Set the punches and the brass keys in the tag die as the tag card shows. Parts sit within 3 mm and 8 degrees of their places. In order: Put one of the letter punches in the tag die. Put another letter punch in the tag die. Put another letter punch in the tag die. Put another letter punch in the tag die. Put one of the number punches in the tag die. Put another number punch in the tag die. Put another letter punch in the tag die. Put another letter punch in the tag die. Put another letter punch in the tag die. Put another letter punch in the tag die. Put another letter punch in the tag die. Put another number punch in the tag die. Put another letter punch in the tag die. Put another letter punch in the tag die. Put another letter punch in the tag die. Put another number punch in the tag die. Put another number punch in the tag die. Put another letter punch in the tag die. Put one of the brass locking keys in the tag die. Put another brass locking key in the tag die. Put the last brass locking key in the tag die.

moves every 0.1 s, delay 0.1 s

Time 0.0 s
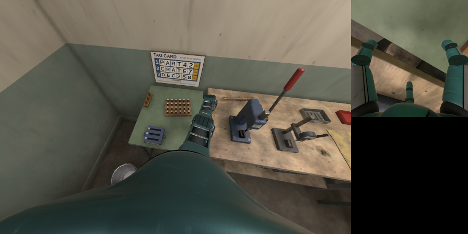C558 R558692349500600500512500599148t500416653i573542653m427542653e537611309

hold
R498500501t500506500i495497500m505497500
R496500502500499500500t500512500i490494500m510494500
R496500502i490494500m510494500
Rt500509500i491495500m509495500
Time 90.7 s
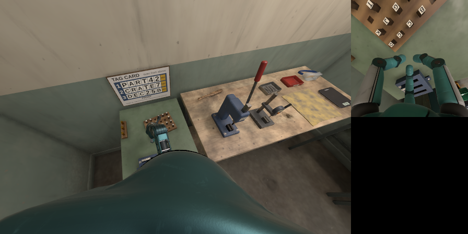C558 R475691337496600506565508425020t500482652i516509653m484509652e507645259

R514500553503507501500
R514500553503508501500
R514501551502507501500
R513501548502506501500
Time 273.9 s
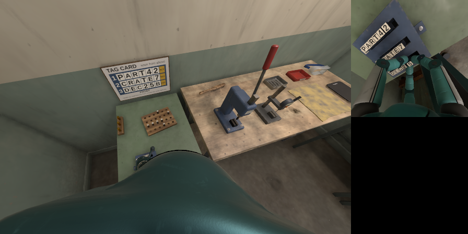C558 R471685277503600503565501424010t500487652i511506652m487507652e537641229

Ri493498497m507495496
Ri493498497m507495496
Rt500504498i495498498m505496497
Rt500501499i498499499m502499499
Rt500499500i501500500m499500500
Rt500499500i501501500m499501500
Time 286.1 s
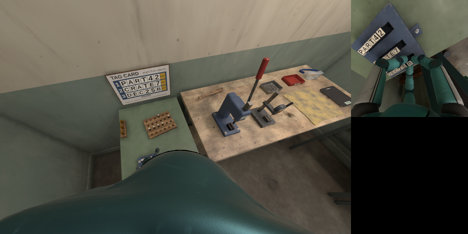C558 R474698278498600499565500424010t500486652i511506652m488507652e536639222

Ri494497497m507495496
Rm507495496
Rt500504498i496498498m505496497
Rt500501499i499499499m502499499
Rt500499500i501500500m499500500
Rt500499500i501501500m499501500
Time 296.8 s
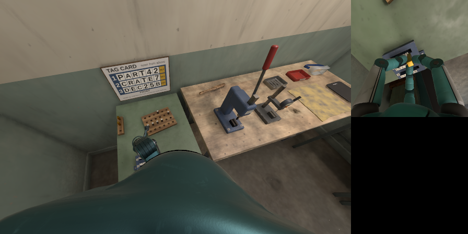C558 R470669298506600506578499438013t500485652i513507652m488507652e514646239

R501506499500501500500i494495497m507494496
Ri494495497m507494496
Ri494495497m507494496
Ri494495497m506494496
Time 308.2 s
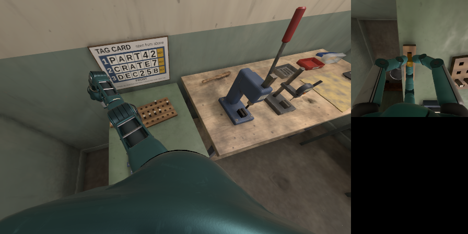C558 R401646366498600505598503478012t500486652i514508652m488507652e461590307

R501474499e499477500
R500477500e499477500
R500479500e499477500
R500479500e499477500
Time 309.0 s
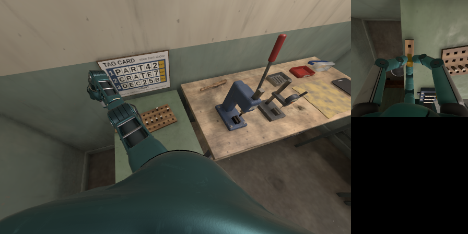C558 R401645366498600505598503478012t500486652i514508652m488507652e461591308

R500483500e500479500
R500490500e500484500
R501496499
hold
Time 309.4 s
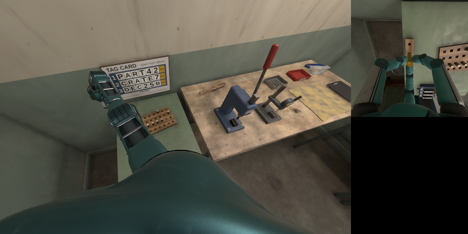C558 R401647366498600505598503478012t500486652i514508652m488507652e461591308

hold
hold
R503500497500497500500t500505498m507497497
R508501492500493499500
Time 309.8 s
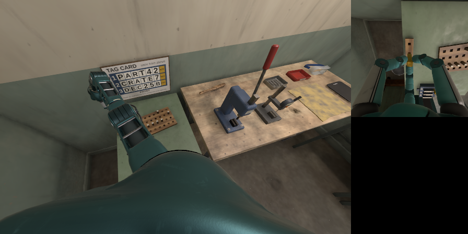C558 R402647366498600505598503478012t500486652i514508652m488507652e461592307

R514503485500489499500
R519504480500485500500
R525506475499478500500
R529507470499472500500
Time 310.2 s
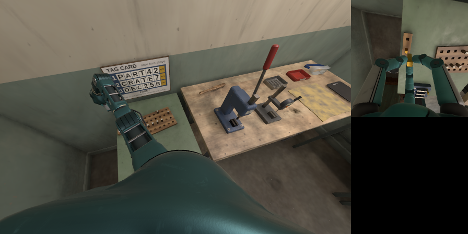C558 R407648360498600505600503494013t500486652i514508652m488507652e465603304

R532508467499465500500
R533508466500461500500
R531507468504463504500
R528507471509468511500
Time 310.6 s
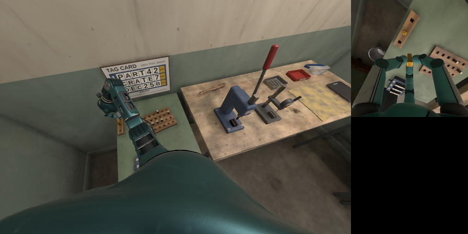C558 R422651345494600505587503549013t500486652i514508652m488507652e476619297

R525507475516473517500
R523506478522476521500i492494495m507497496
R518504481528477518500i492494495m507497496
R513503485532477511500i492494495m507497496
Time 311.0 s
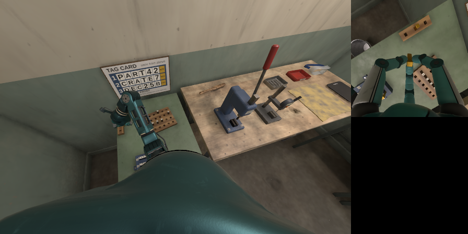C558 R431654336467592521563505577013t500486652i514508652m488507652e489633286

R508504490534477502500i492494495m507497497
R504503493535478496500
R502502495535478491500
R503502496534478487500i492494496m507497497
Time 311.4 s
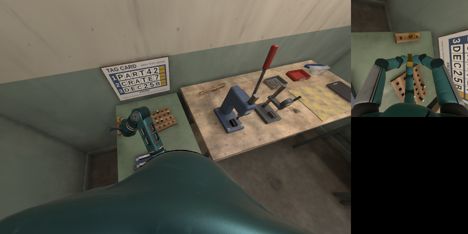C558 R434655332448571548534466588012t500486652i513508652m488507652e497642270

R504501497532478483500
R503501498530477481500
R502501498528477478500
R502500498526477476500
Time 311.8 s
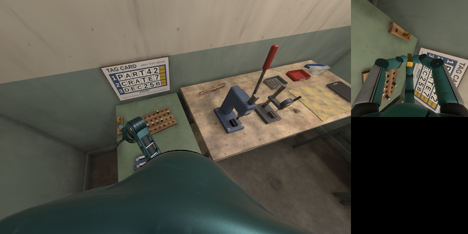C558 R436655331443555561488421560012t500486652i513508652m488507652e499644260

R501500497524476475500
R499500496522476473500
R501500496520476471500i492494495m507497497
R503500498517477469500i492494495m507497497
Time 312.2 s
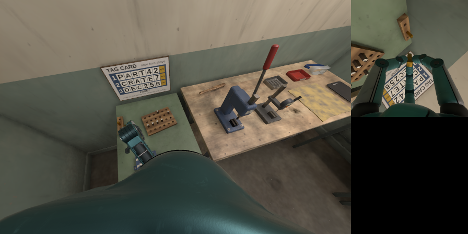C558 R436655329442555560446419522012t500486652i513508652m488507652e498645258

R504500498515478467500i492494495m507497497
R503500497512478466500i493494496m507497497
R503500495509479465500i493494496m507497497
R505500493506479464500i493494496m507497497
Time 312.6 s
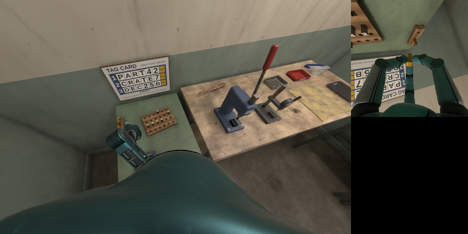C558 R438655328454570554411460477012t500486652i513508652m488507652e492643258

R508501490502478464500i493494496m507497497
R512502487497477465500i493494496m507497497
R520504479493475467500i493494496m507497497
R527506472489474471500i493494496m507497497
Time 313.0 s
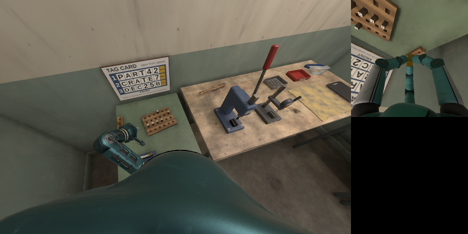C558 R443657322480588543416507446012t500486652i513508652m488507652e488643258

R532507467487474477500i493494496m507497497
R535507464487475483500i493494496m507497497
R534508465487479489500t500506497i493494496m507497496
R531508468488482492500i493494496m507497496
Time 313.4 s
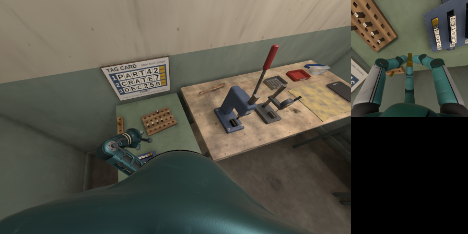C558 R458660307497598521448517417012t500486652i513508652m488507653e498645252

R527507473489485494500i493494496m507497496
R523507476490488495500i493494496m507497497
R520509479492490496500i493494496m507497497
R517509482493492497500i493494496m507497497
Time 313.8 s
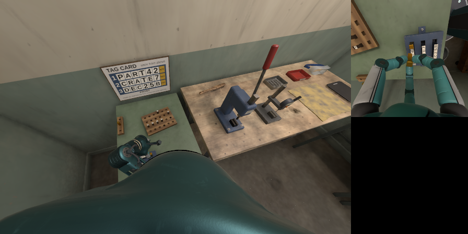C558 R469664295503600506468506406012t500486652i513508652m488507652e508647246

R513510486496493498500i493494496m507497497
R509510490499494499500i493494496m507497497
R505509494500496500500i493494496m507497497
R502507497i493494496m507497496
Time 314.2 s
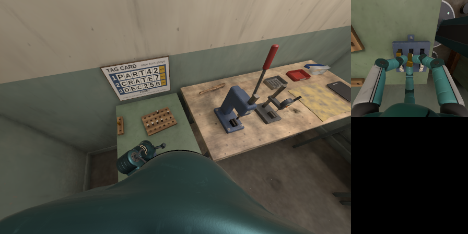C558 R474667290505600502477503403012t500486652i513508652m488507652e514647242

Ri493494496m507497496
R500501500i493494496m507497496
Ri493494496m507497497
Ri493494496m507497497
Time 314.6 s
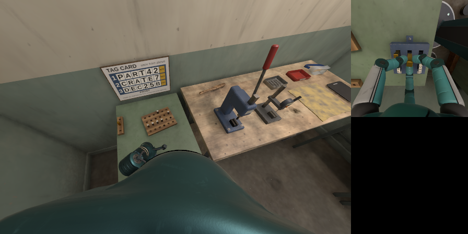C558 R475669289505600502478503402012t500486652i513508652m488507652e516646241

R500500500i493494496m506497497
R499503501500496501500i493494496m507497497
R499506500500493502500i493494496m507497497
R499509499i493494496m507497497
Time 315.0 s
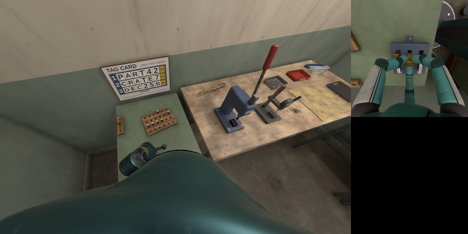C558 R475670289504600502481503402012t500486652i513508652m488507652e517646240

R499510499501499501500i493494496m507497497
R499510500i493494496m507497497
R499509500i493494496m507497497
R499509500i493494496m507497497
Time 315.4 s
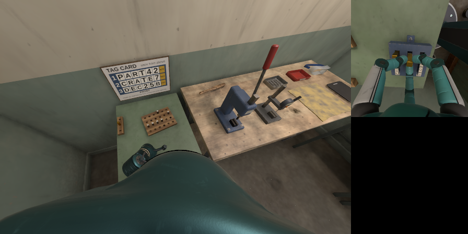C558 R474675289502600503484503401012t500486652i513508652m488507652e520646238

R499510500i493494496m507497497
R500510500i493494496m507497496
R501509500i493494496m507497496
R500507500i493494496m507497496
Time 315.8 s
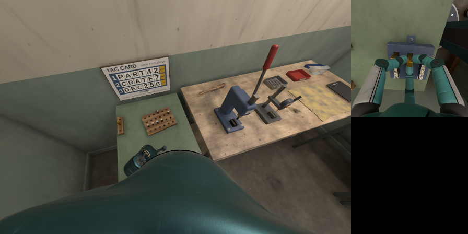C558 R474679289503600503484503401012t500486652i513508652m488507652e522646237

R500505500i493494496m506497497
R500503500i493494496m506498497
R500504500i493494496m506498498
Ri493494496m506498498
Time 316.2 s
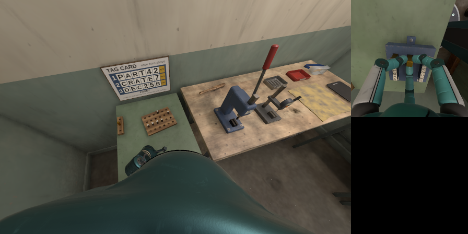C557 R474680289502600503484503401012t500486652i514508652m488507651e522645237

Ri493494496m505498499
Ri493494496m505498499
Ri493494496m505498499
Rt500505498i495495497m504499499
Rt500502499i498498499m501500500
Rt500499500i501500500m499500500
Rt500498500m499501500
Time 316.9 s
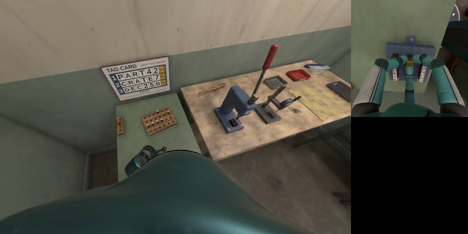C557 R474681289502600503484503401012t500486652i514508652m489507651e522645237

Rt500498500i501501500m497501501
Rt500498500i502501500m496502502
Rt500498500m495503502
Rm495503502
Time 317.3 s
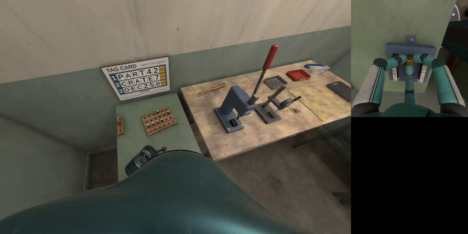C557 R474681289502600503484503401016t500483652i516509652m489506650e523645237

Ri500500499m494503502
R501497500i499499500m494503503
R500491500m494504503
R499482500500502500500t500499500m497502502
